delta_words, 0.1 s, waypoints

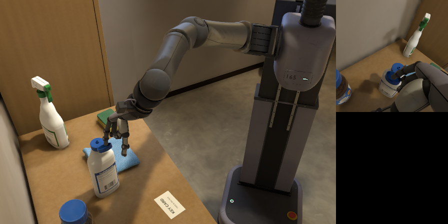R -146 590 586, -19 86 -48, -68 24 69, 46, tips 13 -1 104, 13 79 105, 5 36 62, -8 34 55. Camera 839, -1 63 77, 100 2 0

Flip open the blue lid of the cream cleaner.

R right 2 up 16 away 9 tipaway 0 open 14t500490499i500511498m500500499r500500499
